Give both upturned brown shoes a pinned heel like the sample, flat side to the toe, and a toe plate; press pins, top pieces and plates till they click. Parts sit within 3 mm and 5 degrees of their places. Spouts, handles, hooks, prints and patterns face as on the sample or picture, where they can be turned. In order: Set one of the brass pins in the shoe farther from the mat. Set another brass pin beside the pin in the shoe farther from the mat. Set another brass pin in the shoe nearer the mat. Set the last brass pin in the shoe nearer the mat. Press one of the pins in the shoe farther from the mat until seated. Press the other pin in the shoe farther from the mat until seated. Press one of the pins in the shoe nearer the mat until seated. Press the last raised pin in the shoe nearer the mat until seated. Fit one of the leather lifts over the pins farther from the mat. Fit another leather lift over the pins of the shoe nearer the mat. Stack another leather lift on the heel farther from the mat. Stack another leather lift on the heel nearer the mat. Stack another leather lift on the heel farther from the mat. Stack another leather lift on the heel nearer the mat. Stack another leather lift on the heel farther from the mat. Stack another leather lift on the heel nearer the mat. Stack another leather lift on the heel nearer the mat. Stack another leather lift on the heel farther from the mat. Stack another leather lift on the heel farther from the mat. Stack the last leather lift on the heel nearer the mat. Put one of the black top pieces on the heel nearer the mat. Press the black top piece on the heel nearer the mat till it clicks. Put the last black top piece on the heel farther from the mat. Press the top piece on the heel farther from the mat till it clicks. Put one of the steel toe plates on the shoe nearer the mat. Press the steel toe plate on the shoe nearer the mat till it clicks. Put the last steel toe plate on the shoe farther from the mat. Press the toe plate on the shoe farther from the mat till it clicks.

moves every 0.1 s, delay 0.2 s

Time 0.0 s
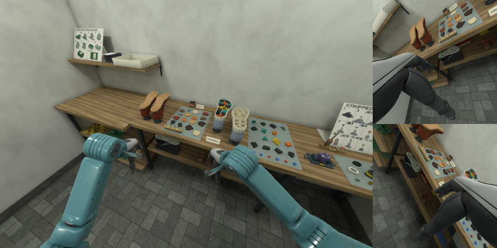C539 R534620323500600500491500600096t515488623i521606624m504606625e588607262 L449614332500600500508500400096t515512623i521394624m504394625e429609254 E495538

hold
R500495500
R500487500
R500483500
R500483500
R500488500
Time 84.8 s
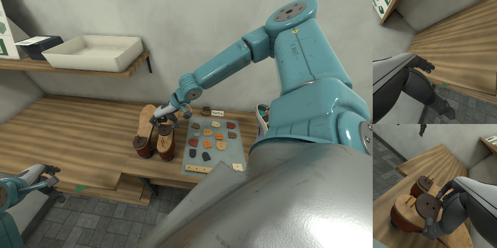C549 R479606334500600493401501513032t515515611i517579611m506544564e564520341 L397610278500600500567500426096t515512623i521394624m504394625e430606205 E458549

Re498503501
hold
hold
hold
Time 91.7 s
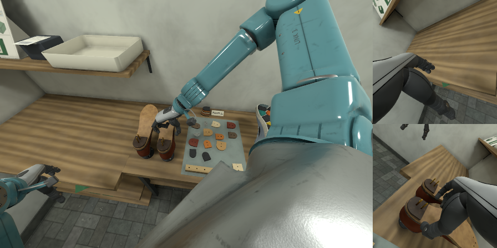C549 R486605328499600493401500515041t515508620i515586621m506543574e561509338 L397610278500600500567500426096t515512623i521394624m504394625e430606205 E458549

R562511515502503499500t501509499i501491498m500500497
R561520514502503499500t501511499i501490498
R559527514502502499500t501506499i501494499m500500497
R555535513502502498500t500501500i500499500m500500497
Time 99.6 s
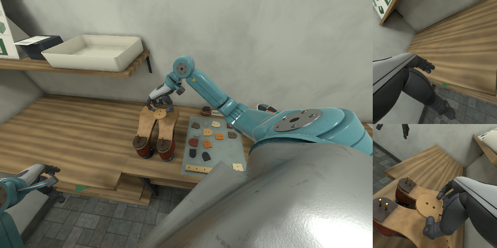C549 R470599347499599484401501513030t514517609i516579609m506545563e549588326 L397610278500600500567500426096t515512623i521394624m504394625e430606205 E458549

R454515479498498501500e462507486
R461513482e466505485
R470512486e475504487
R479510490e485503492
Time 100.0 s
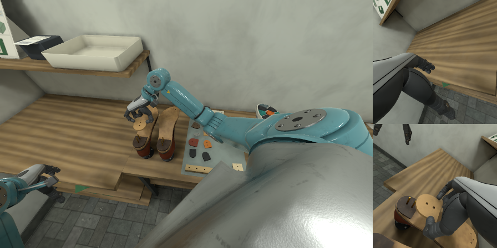C549 R451605339499598481401502511030t514517609i516579609m506545563e534591322 L397610278500600500567500426096t515512623i521394624m504394625e430606205 E458549

R490505496e493501496
hold
hold
hold
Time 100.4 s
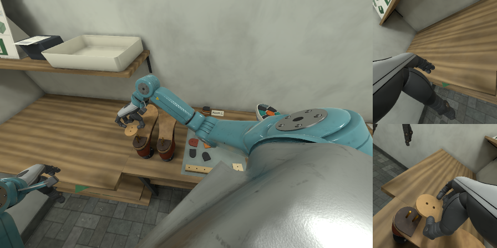C549 R444608335499598481401501511030t514517609i516579609m506545563e527592318 L397610278500600500567500426096t515512623i521394624m504394625e431606205 E458549

R507501493498499500500
R514503487496499500500t502520493
R516505487496499501500
R513506490497499501500
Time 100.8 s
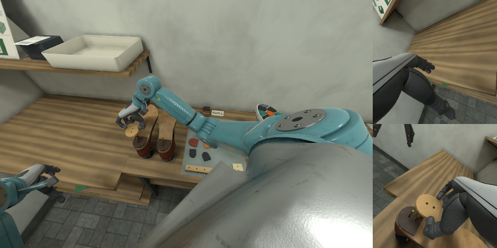C549 R447609333499598479400501510030t514517609i516579609m506545563e529594317 L397610278500600500567500426096t515512623i521394624m504394625e431606205 E458549

R507504494498499500500
hold
hold
hold
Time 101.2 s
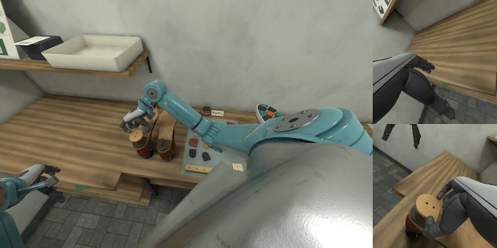C549 R450610330499597476400501509030t515517609i516579609m506545563e533596315 L397610278500600500567500426096t515512623i521394624m504394625e431606205 E458549

R500500500500499500500
R499501500
R499502501500499500500
R500502500500499500500
R500502500
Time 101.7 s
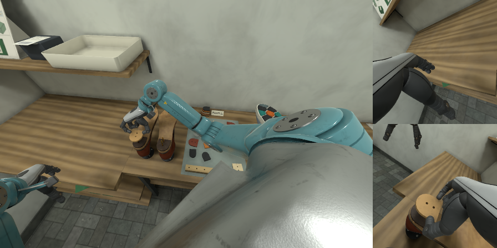C549 R450611330499597476400501508030t515517609i516579609m506545563e532596315 L397610278500600500567500426096t515512623i521394624m504394625e430606205 E458549

R500503500
R500504500
R500505500500501500500
R500506500
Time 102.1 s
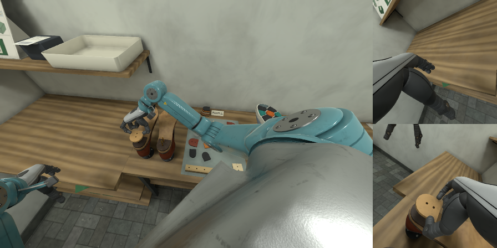C549 R450612330499597476400501507030t515517609i516579609m506545563e533596315 L397610278500600500567500426096t515512623i521394624m504394625e430606205 E458549

R500506500500501500500
R500506500500502500500
R500506500
R500505500500501500500
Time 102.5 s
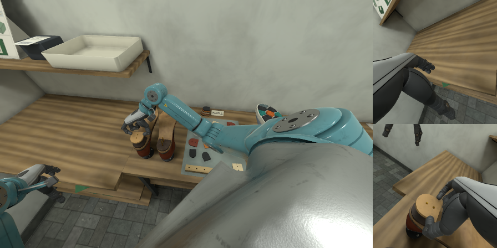C549 R450614330499597476400501508030t515517609i516579609m506545563e533597314 L397610278500600500567500426096t515512623i521394624m504394625e430606205 E458549

R500505500500502500500
R500506500
R500506500500501500500
R500506500500501500500
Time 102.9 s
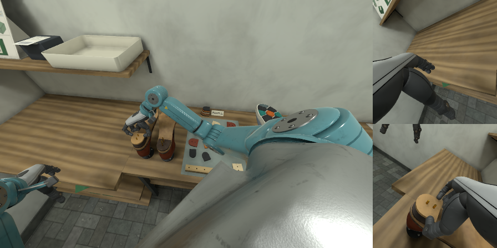C549 R450616330498597476401501511030t515517609i516579609m506545563e534598313 L397610278500600500567500426096t515512623i521394624m504394625e430606205 E458549

R500505500500502500500
R500505500
R500505500500501500500
R500505500500501500500
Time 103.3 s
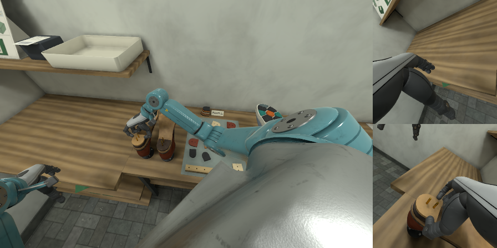C549 R450619330498597476401501513030t515517609i516579609m506545563e535599312 L397610278500600500567500426096t515512623i521394624m504394625e430606205 E458549

hold
hold
hold
Rt501511497i502489497
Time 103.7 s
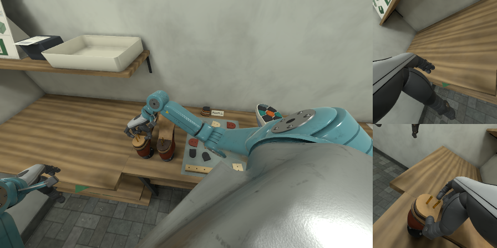C549 R450621330497597476401501514030t515517609i516579609m506545563e535600311 L397610278500600500567500426096t515512623i521394624m504394625e430606205 E458549

Rt501500500i500499500
Rt500499502i500501502
Rt499499502i499502503
Rt499498505i499503505
Rt498497506i500503505
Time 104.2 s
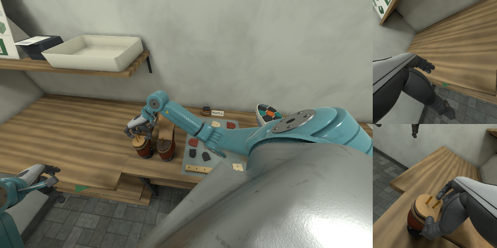C549 R450621330497597476401501514030t516516609i516579610m506545563e535600311 L397610278500600500567500426096t515512623i521394624m504394625e430606205 E458549

Rt499498506i500503505
Rt499498505
Rt501499502i500502503m500499502
Rt501497500m500499506
R500499500t501497500i500501501m500499508
R500498500t501497500m500499507
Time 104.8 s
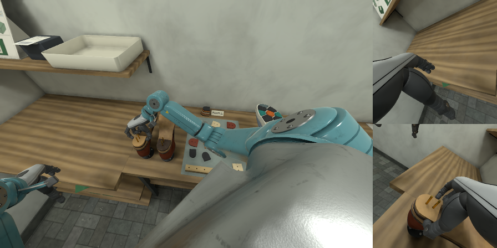C549 R450621330497597476401501514037t514512618i515585618m506544563e535600311 L397610278500600500567500426096t515512623i521394624m504394625e430606205 E458549

R500496500t500498500m500500505
R500494500m500501503e497501498
R500488500t500499500m500501502e493501497
R500478500e487499497
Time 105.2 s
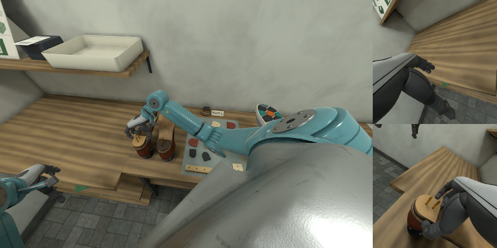C549 R450619330497597476401501514040t515509618i515585619m506543572e535600311 L397610278500600500567500426096t515512623i521394624m504394625e430606205 E458549

R506472502501499500500m500500501e490497501
R517471503501496500500e500495507
R527478505501490499500
R533490506502482500500
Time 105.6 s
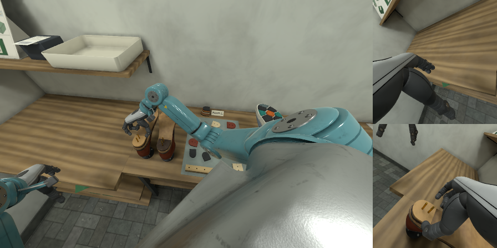C549 R451611330497597476401500514041t515508618i515585619m506544574e531599311 L397610278500600500567500426096t515512623i521394624m504394625e431606205 E458549

R538498507504474500500
R545501508505467500500e528488520
R549501510505463501500e539479527
R551503511504462502500e547470530
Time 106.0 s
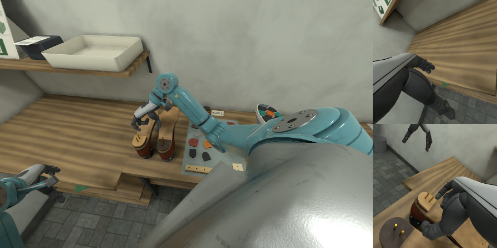C549 R465606332503598480401500488041t515508618i515585619m506544574e538596316 L397610278500600500567500426096t515512623i521394624m504394625e430606205 E458549

R551507513504462503500e547465528
R549512514503462504500e541464523
R547517517503462504500e532465518
R544522519503462504500e521471513
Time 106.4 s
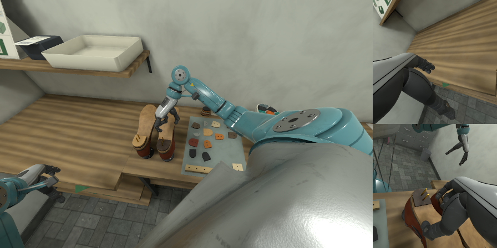C549 R487607337508599491422501437041t515508618i515585619m506544574e557585328 L397610278500600500567500426096t515512623i521394624m504394625e430606205 E458549

R539524519502464504500e512477510
R532524518501469504500e505484507
R529525519501476503500
R529528520501484502500
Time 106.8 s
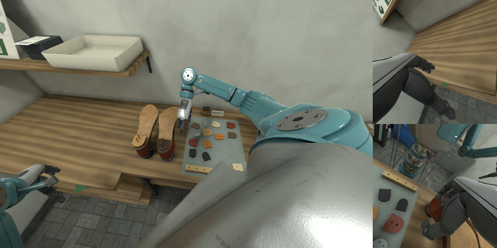C549 R505616345504600499467500406041t515508618i515585619m506544574e567572334 L397610278500600500567500426096t515512623i521394624m504394625e430606205 E458549

R532532522500491501500
R535536525
R535537525501499500500
R531535522
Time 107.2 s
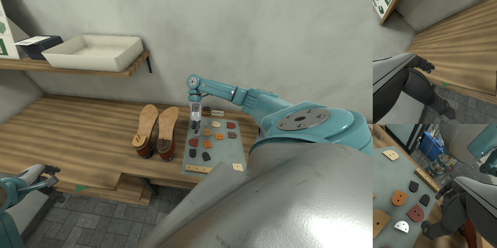C549 R521630356500600499493499400041t515508618i515585619m506544574e568572334 L397610278500600500567500426096t515512623i521394624m504394625e430606205 E458549

R525530517
R517525513
R510517508
hold
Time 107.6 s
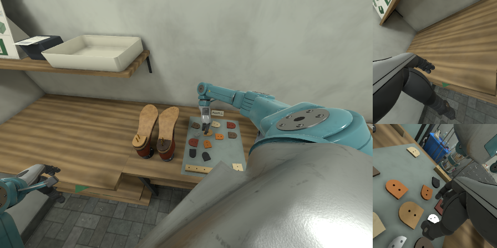C549 R532643363500600499493499400041t515508618i515585619m506544574e566573334 L397610278500600500567500426096t515512623i521394624m504394625e430606205 E458549

hold
R500500500
hold
hold
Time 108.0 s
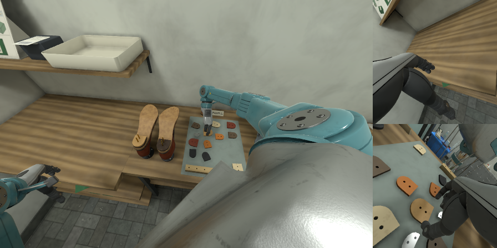C549 R535647365500600500493500400041t515508618i515585619m506544574e564574334 L397610278500600500567500426096t515512623i521394624m504394625e430606205 E458549

R499503500
R499507500
R500510500
R500511500
R500511500
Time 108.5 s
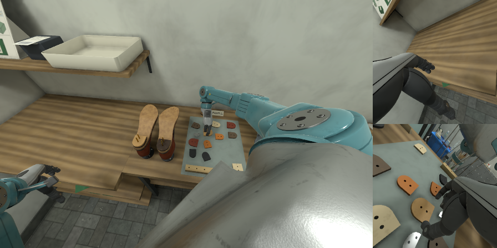C549 R535650365500600500493500400041t515508618i515585619m506544574e562576334 L397610278500600500567500426096t515512623i521394624m504394625e430606205 E458549

R500510500
R500507500
R499505500
hold
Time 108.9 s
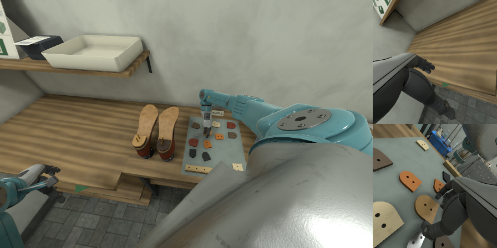C549 R535654365500600500493500400041t515508618i515585619m506544574e559577333 L397610278500600500567500426096t515512623i521394624m504394625e430606205 E458549

R500502500
hold
Rt499499500
R500503500t499501497i500497496
R500509500t499504493i500495493
R500514500t500505492i500495492
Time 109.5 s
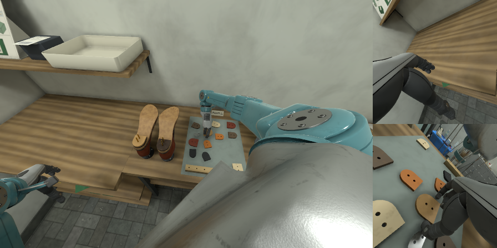C549 R535655366500600500493500400041t515508617i515585618m506544574e558577334 L397610278500600500567500426096t515512623i521394624m504394625e430606205 E458549

R500513498t501506493i501496493
Rt501505496i501495496
Rt500502499i500498500
R501505499t501508499i501491500m500500499
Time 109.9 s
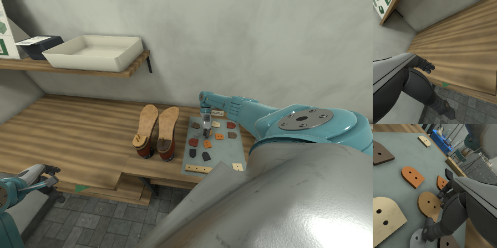C549 R535657366500600500493500400033t515514608i516581608m506544574e555578334 L397610278500600500567500426096t515512623i521394624m504394625e431606206 E458549

R501504499t501516497i502484497m500500497
R501502499t502522495i503478494
R501501499m500500497
R501498499t502521494i503480493m500500497
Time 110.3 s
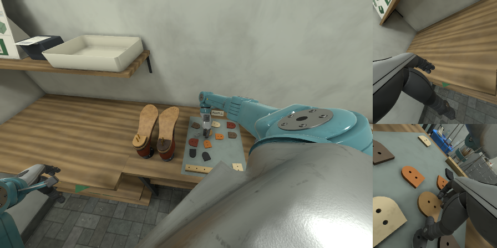C549 R535657366500600501493501400030t515516608i516579608m506544572e556578333 L397610278500600500567500426096t515512623i521394624m504394625e431606205 E458549

R501495499m500500497
R501491499m500500497
R500487499
R500486500t501521493m500500497
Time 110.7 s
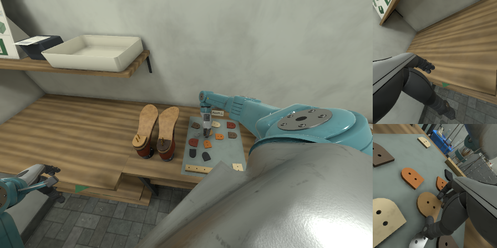C549 R535656366500600500493500400030t516516609i516579609m506544569e557577333 L397610278500600500567500426096t515512623i521394624m504394625e430606205 E458549

R500491500
Rm500500497
hold
R500500500
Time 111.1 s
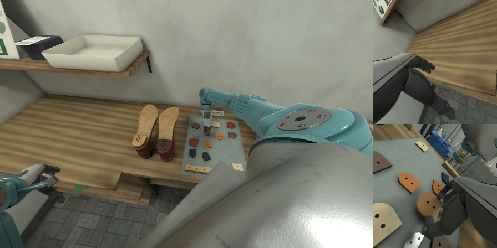C549 R535651365500600500493500400030t516516609i516579609m506544565e561576334 L397610278500600500567500426096t515512623i521394624m504394625e430606205 E458549

R499498500m500501498
R494488497500501500500
R488477494500504500500
R484470491500511500500
R479466488500519500500
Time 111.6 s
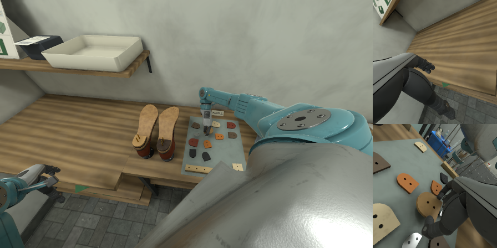C549 R533648365500600500492500400030t516516609i516579609m506545563e565574334 L397610278500600500567500426096t515512623i521394624m504394625e430606205 E458549

R474460486501527500500
R471455484501532499500
R470451483500535499500
R468451482500535500500
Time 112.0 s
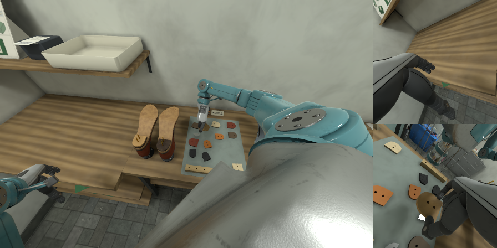C549 R525634360501600502467502406030t516516609i516579609m506545562e573571333 L397610278500600500567500426096t515512623i521394624m504394625e430606205 E458549

R465454481500535500500
R461459479500536500500
R455468477499536500500
R453477476499534500500
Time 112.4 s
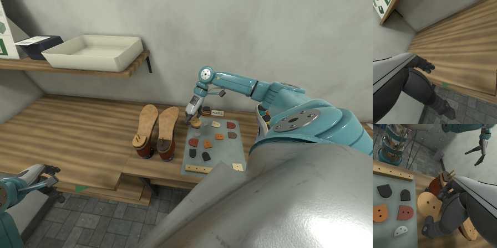C549 R509611351504600502421504439030t516516609i516578609m506545562e585561331 L397610278500600500567500426096t515512623i521394624m504394625e430606205 E458549

R465489481500524500500
R479498489500514501500
R486502493499510501500
R488502494500509500500
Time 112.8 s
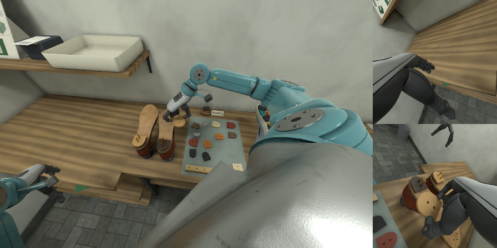C549 R494603343506600500403506475030t516516609i516578609m506545562e582562333 L397610278500600500567500426096t515512623i521394624m504394625e431606205 E458549

R487502494500508500500
R485501492500506500500e487516499
R481499490502504501500e471547488
R485501493501508500500t500521492e458574469
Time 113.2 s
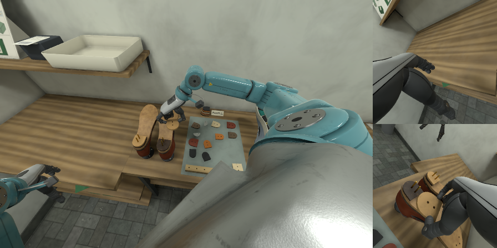C549 R488604340505600498401505488030t516516609i516578609m506545562e578565333 L397610278500600500567500426096t515512623i521394624m504394625e430606205 E458549

R485507492499514499500e451572459
R479510488499516499500e442559454
R476509486500512499500e448540462
R479508487500507499500e464521475
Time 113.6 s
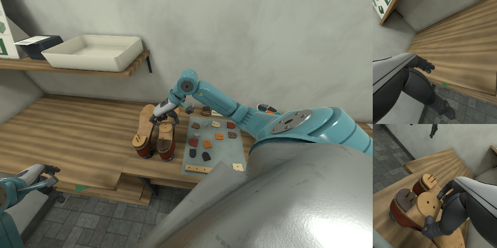C549 R481605336505600498400505501030t516516609i516579609m506545562e563590322 L397610278500600500567500426096t515512623i521394624m504394625e430606205 E458549

R486505492e482508488
hold
R499501500500500500500
hold
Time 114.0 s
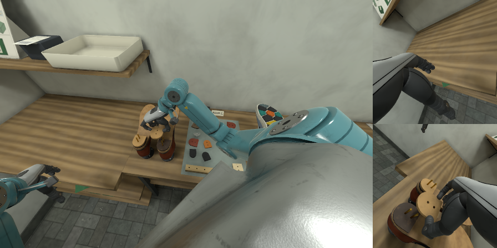C549 R472608331505600497401506513030t516517609i516579609m506545562e546601311 L397610278500600500567500426096t515512623i521394624m504394625e430606205 E458549

R500500500
R505501495500499500500
R513502490
R515504488500498500500
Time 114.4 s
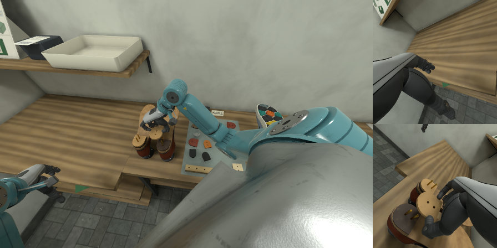C549 R472609331505600497401506513030t516517609i516579609m506545562e546601311 L397610278500600500567500426096t515512623i521394624m504394625e430606205 E458549

R513506489
R508505493
hold
hold
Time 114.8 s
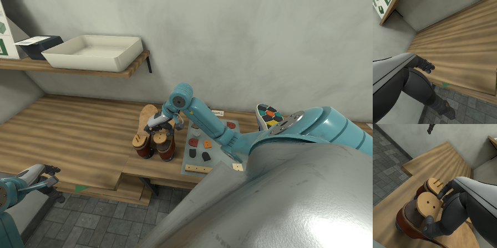C549 R477610327505600497401506511030t516517609i516579609m506545562e552603308 L397610278500600500567500426096t515512623i521394624m504394625e430606205 E458549

hold
R500501500500499499500
R500503500
R500504500
R500504500
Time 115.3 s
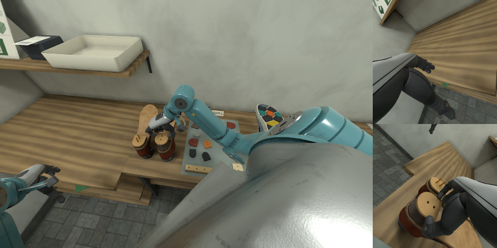C549 R478611326506600497401506511030t516517609i516579609m506545562e553603307 L397610278500600500567500426096t515512623i521394624m504394625e430606205 E458549

R500504500
R500505500
R500506500500501500500
R500506500t499520492i504479493
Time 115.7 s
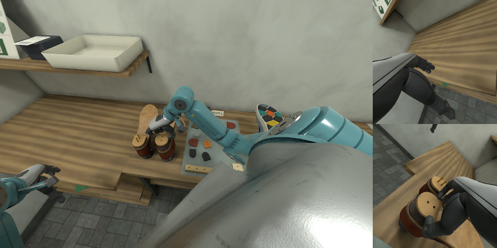C549 R478613326506600497401507510030t516517609i516579609m506545562e554604306 L397610278500600500567500426096t515512623i521394624m504394625e430606205 E458549

R500505500
R500506500
R500506500
R500506500500501500500
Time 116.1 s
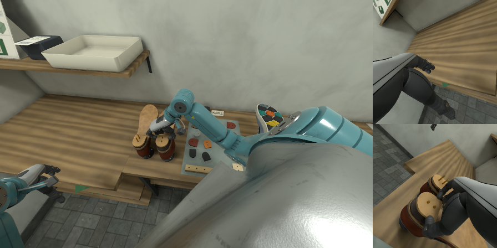C549 R478615326506600497401507511030t515517609i517579609m506545562e555604305 L397610278500600500567500426096t515512623i521394624m504394625e430606205 E458549

R500505500
R500505500
R500506500500501500500
R500507500
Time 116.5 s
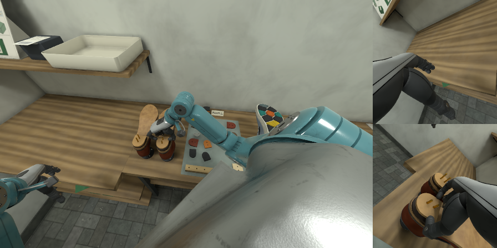C549 R478618326506600497401507512030t515517609i517579609m506545562e556605304 L397610278500600500567500426096t515512623i521394624m504394625e430606205 E458549

R500506500
R500506500
hold
R500500500
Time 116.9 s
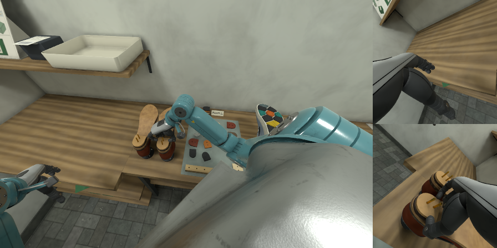C549 R478620326506600497401506513030t515517609i517579609m506545562e556605303 L397610278500600500567500426096t515512623i521394624m504394625e430606205 E458549

hold
hold
R500500500500500500500
hold
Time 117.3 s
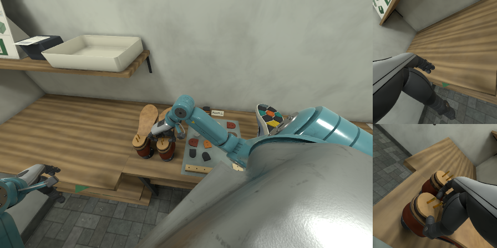C549 R478620326506600497401506513030t515517609i517579609m506545562e557606303 L397610278500600500567500426096t515512623i521394624m504394625e430606205 E458549

Rt502520492
hold
R500500500500502500500
R500500500500505500500
R500500500500505500500
hold
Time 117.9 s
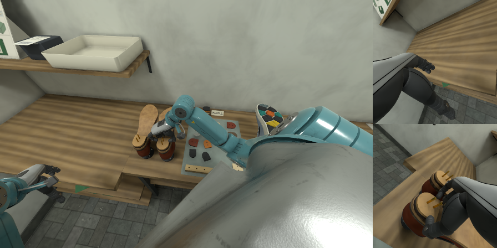C549 R478620326506600496401506514030t515517609i517579609m506545562e557606302 L397610278500600500567500426096t515512623i521394624m504394625e430606205 E458549

hold
Rt501513496i500485496
Rt500503499i500496499
Rt500499501i500501501
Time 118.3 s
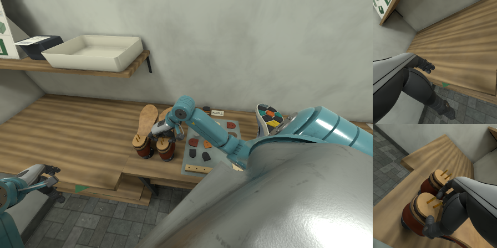C549 R478620326506600496402506518030t515517609i517579609m506545562e556606301 L397610278500600500567500426096t515512623i521394624m504394625e430606205 E458549

Rt499499503i501502503
Rt499498505i500503505
Rt500499504i500503505
Rt501498505i500505507m500499503
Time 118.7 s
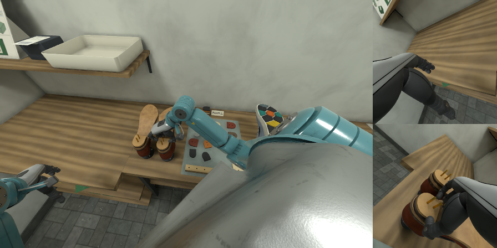C549 R478620326505600496402506518031t515516610i517580610m506545562e556606301 L397610278500600500567500426096t515512623i521394624m504394625e430606205 E458549

Rt501496504i499504505m500499507
Rt501495503m500499509
Rt500496502i499500501
Rt500496501m500500505
